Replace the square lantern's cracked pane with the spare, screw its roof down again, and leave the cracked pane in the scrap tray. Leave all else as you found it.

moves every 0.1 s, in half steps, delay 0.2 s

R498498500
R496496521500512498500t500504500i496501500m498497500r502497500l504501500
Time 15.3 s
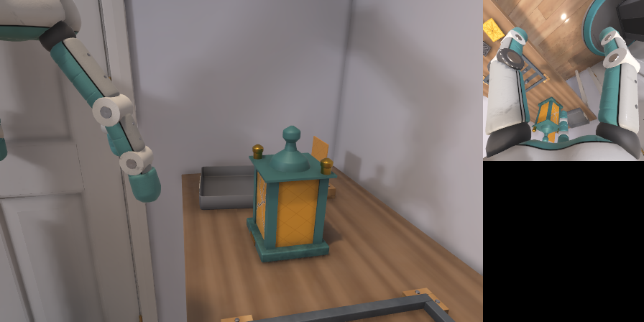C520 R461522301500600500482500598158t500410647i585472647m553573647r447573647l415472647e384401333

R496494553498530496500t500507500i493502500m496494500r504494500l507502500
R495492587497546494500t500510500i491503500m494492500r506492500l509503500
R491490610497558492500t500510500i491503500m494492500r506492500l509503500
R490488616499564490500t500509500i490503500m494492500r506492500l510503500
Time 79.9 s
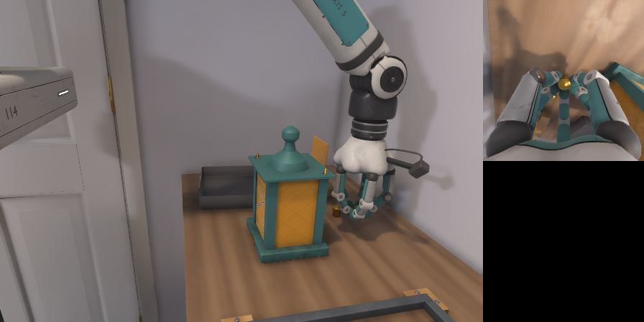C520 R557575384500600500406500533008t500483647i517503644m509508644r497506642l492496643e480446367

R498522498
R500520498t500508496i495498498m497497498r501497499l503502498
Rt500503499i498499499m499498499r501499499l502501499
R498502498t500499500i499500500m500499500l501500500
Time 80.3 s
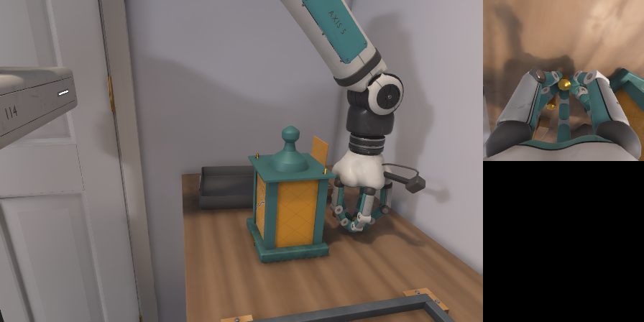C520 R557582384500600500406500533009t500483647i517503644m509508644r497507643l491496644e482451368

Ri500499500m500500499r500500499l500500499
Rt500499499m500500499l500500499
Ri500499499m501501499r499501499l499500499
Rt500497500i502499499m502502500r498502500l497499500
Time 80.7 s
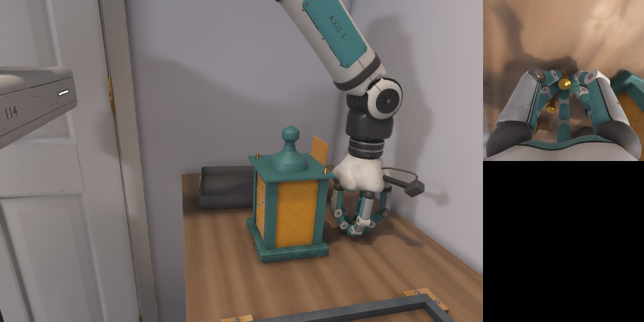C520 R557583384500600500406500533011t500481647i519503645m510509645r496508643l490495644e482451368

Rt500494500i505496500m504506501r494508502l492498501
Ri504495501m504507502r493509503l490498502
Rt500498500i502493502m503507502r493508503l491499502
Ri501494502l494499502
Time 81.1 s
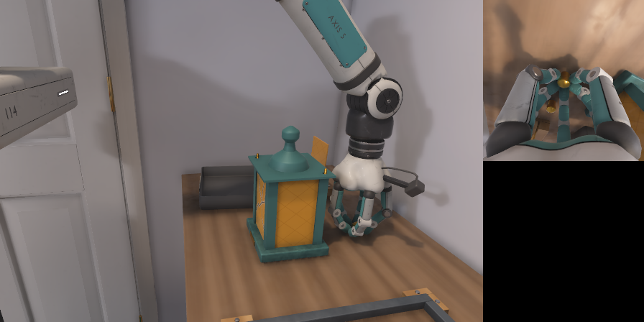C520 R557583384500600500406500533021t500476647i523500644m512513645r493512643l486494644e482451368

R498492498r497503502
R498482498t500501499i500497500r498502501
R500472498t500502499i499497500m500501500l499500500
R498466496t500501499l499500500
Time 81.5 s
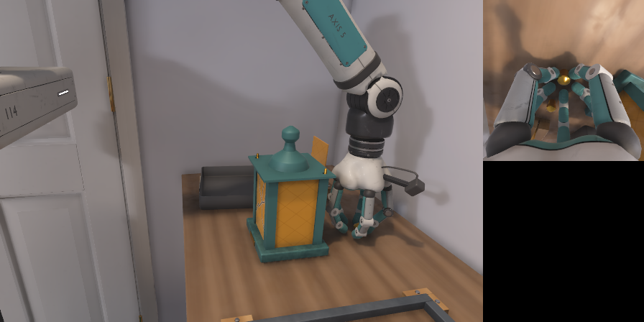C520 R557582384500600500406500533031t500475647i525494647m514518646r487518646l478493646e482451368

R498462496i499500500
R498456498
R500438498i499501500
R498414498
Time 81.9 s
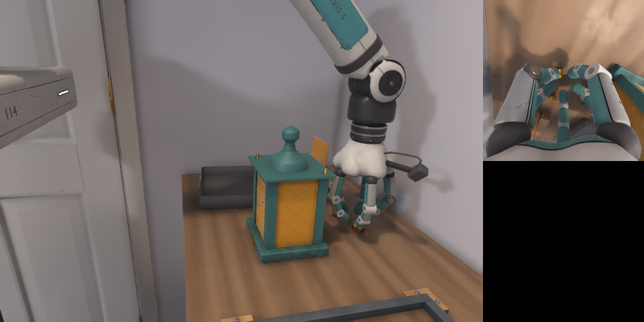C520 R557573384500600500406500533031t500476646i524492646m514519646r486519646l477493646e480445367

R496398497500514500500t500496500i503499500m502504500r497503500l496499500
R488396497500540500500t500494500i505499500m503505500r496505500l495498500
R481406496500566500500
R477424495500586500500
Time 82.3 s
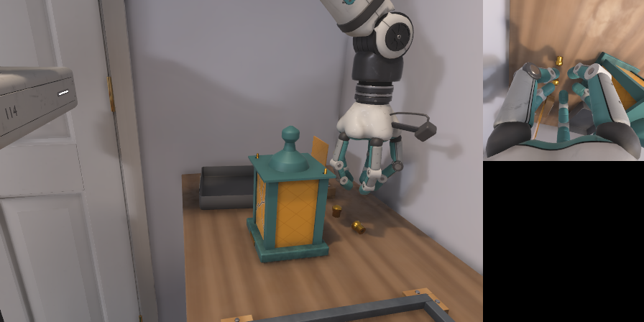C520 R556556383500600500408500540035t500474646i524492646m515520646r485520646l476492646e475436366

R475438493500596502500
R475442493500600502500l499500500
R475440493500600500500
R473440493500600500500
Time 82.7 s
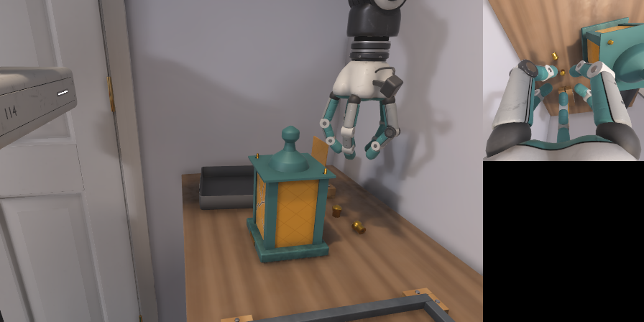C520 R551540383500600500451500587043t500470646i528491646m517524646r482524646l473491646e467425365

R473442493500600502500
R473442493500600500500
R467446492500600500500
R454452489500600500500
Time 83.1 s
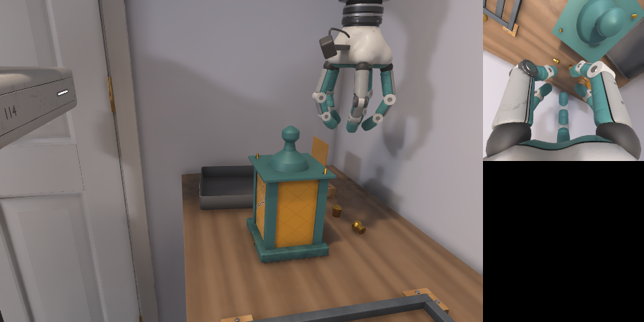C520 R546528382500600500524500597043t500470646i528491647m517524646r482524646l472491646e459417363

R438464485500598500500
R417480482502594500500
R411492481502582502500
R425496483500562502500
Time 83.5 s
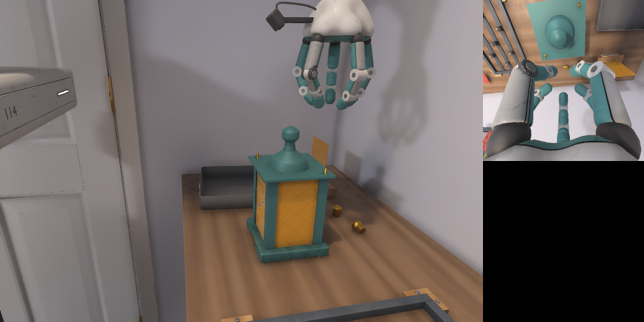C520 R532519379501600500587499549043t500470646i528491647m517524646r482524646l472491646e445406360

R452498488500540502500
R479500494500518500500
hold
hold
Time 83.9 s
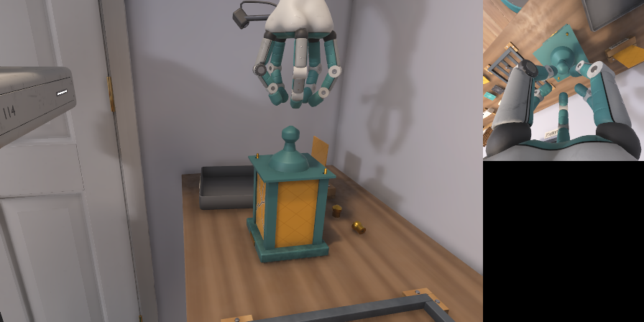C520 R521519377500600500598500519043t500470646i528491647m517524646r482524646l472491646e437402359

hold
hold
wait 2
R498524496500502500500
R496550497
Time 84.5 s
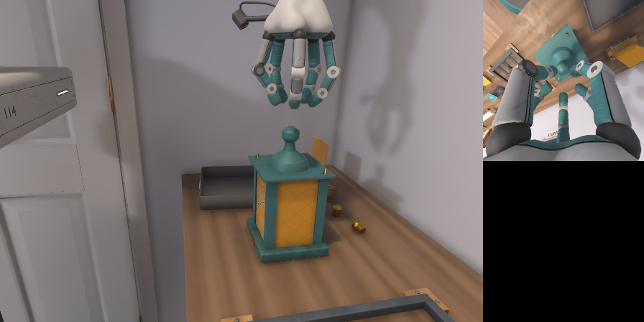C520 R521519377500600500598500519043t500470646i528491647m517524646r482524646l472491646e437402359

R496562497
R498560496
R498554496
R498544498500502500500
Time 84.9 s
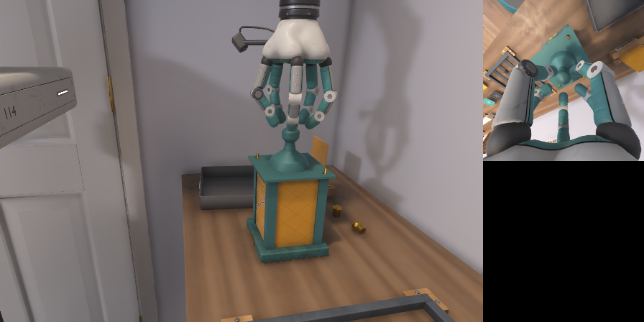C520 R521529377500600500598500518043t500470646i528491647m517524646r482524646l472491646e441404359

R496526499
hold
hold
Rt500501500i498500500m500499500r501499500l501500500
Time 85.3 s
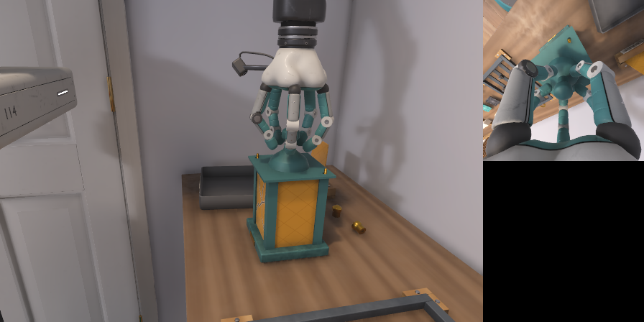C520 R521538377500600500599500517043t500470646i528491647m517524646r482524646l472491646e446407361

R500498498t500504500i495501500m498496500r503496500l504501500
hold
Rt500504500i495502500m498497500r503496500l504502500
Rt500504500i495502500m497497500r503496500l504502500
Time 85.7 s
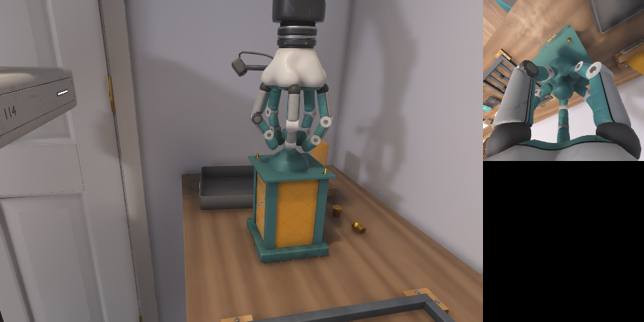C520 R521537377500600500599500517039t500473646i526492647m516522646r484522647l474491647e446407361

Rt500504500i495502500m497497500r503496500l504502500
Rt500504500i495502500m497497500r503496500l505501500
Rt500504500i495502500m497496500r503496500l505501500
Rt500504500i495502500m498496500r503496500l505501500
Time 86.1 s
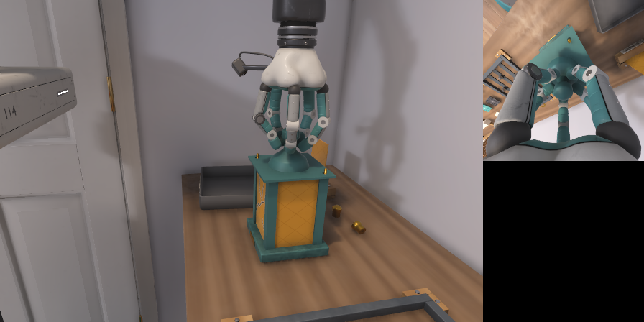C520 R521537377500600500599500517029t500477646i520494647m513518646r487518647l478493647e446407361

Rt500504501i495501500m498496500r503496500l505502500
Rt500504501i494501500m497496500r503496500l505502500
Rt500504500i494502500m497496500r503496500l505502500
Rt500506500i499500499m497496500r501499500l501500500
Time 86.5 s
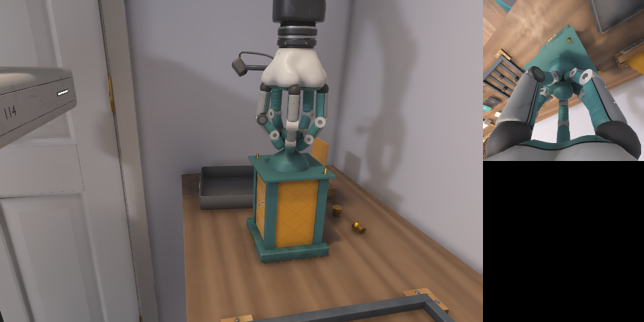C520 R521537377500600500599500517019t500482647i515495647m511514647r490513647l484495647e446407361

Rt500502499i497501498m499499499r502498498l502501498
Rt500510494i483505489m491488491r510486490l516505490
Rt500519486i471509479m484478480r518476479l528509480
Rt500526482i464512470m479472472r522470471l535511472
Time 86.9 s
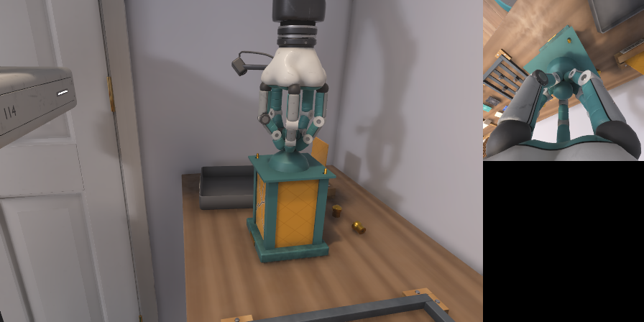C520 R521537377500600500599500517015t500485648i514495648m509512647r491513647l485495647e446407361

Rm480473473
Rt500524483m480473474
hold
Ri465511471l533511473
R498496498
R498488498
R498480496
R498474496
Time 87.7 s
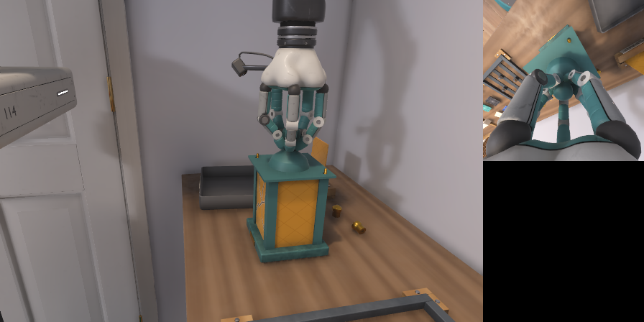C520 R521537377500600500599500517011t500487646i512496646m508511646r492512646l487496646e446407361

R500470498
R506458497
R517448492t500523484r520470471l533512473
R554458479
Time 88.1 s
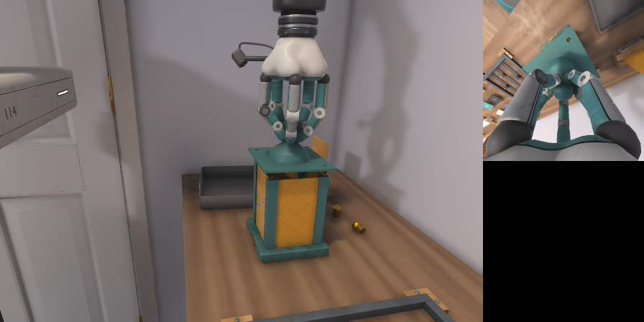C520 R521533377500600500599500517011t500487646i512496647m508511646r492512646l487496646e444406360

R593478468
R614496460
R618502459
R616502460
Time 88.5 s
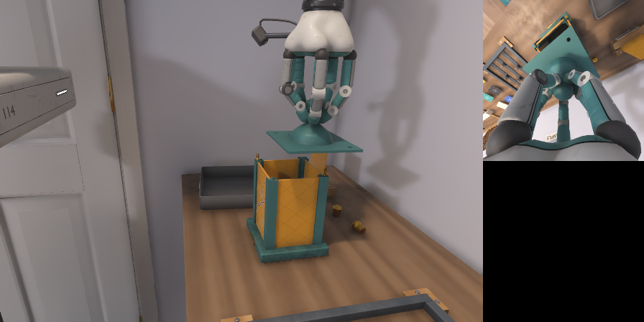C520 R532525373500600500599500517011t500487646i512496647m508511646r492512646l487496646e448408359

R610508462
R589540469
R562576478
R531604488
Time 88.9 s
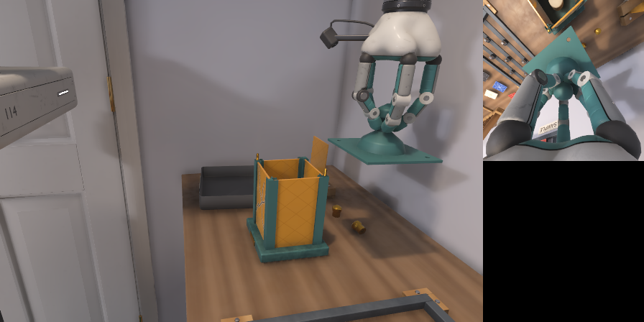C520 R558526365499600500599501517011t500487646i512496646m508511646r492512646l487496646e465422357

R509616495
R498618500
R496612500
R496590500
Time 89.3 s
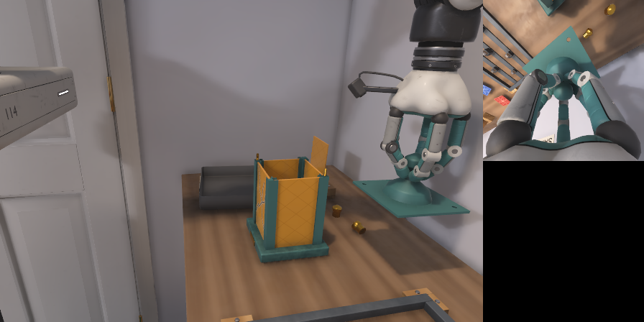C520 R567547362499600500599501517011t500487646i512496646m508511646r492512646l487496646e477437356

R496566499
R498542498
R498528498
R498522498
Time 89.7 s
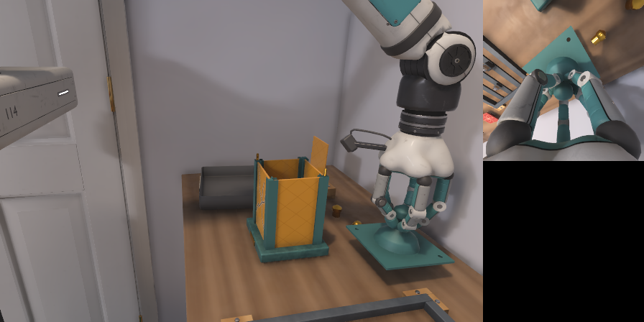C520 R566569362500600500599500517011t500487646i512496646m508511646r492512646l487496646e483449356

R498520500i466511472m479474473r520469470
R498512500
hold
hold
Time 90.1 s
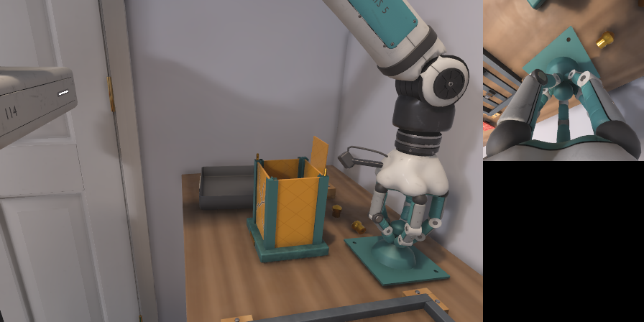C520 R566574362500600500599500517011t500487646i512496646m508511646r492512646l487496646e484451356

hold
R498498498t500512493i481506488m489485488r512483487l518507488
Rt500501500i499500500m500499500r500499500l501500500
Rt500499500i501500500m500501500r499500500l499500500
Rr499500500
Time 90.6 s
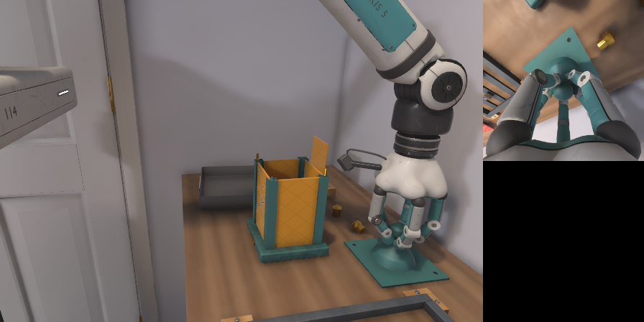C520 R566575362500600500599500517012t500487646i512496647m508511646r491512647l486496646e484451357

Rt500500499i500500499m500500499r500500499l500500499
Rt500500499i500500499m500500499r500500499l500500499
Rt500496499i504499499m503504499r498504499l496499499
Rt500490499i511496499m506508500r495508499l492497499
Rt500487501i513496500m508510501r493510500l488496500
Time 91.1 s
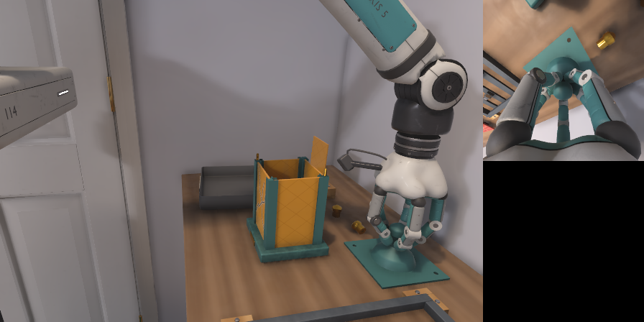C520 R566575362500600500599500517018t500483646i515495647m509513646r490514647l483495646e484452356

Rt500490501m506508501
Rt500495501i506498501l494498501
hold
R498488498
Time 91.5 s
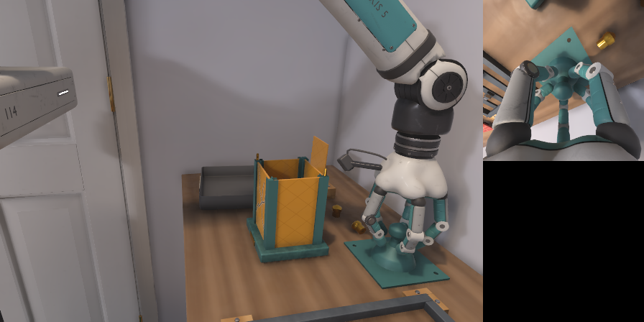C520 R566575362500600500599500517041t500471647i527492647m517523646r483523646l473491646e484452356

R498470498
R498454498
R496446499
R488432501
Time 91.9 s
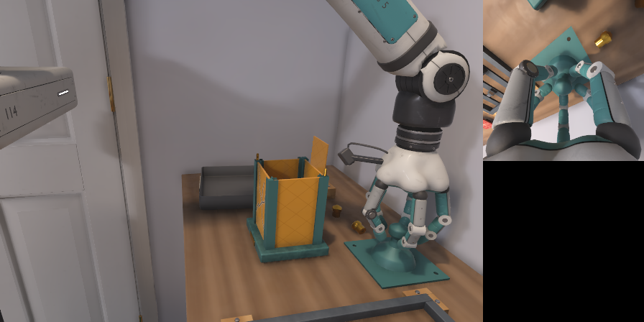C520 R566570362500600500599500517043t500470647i528491647m517523646r483524647l472491646e483448356

R477414507
R467398510
R463388509
R465396508
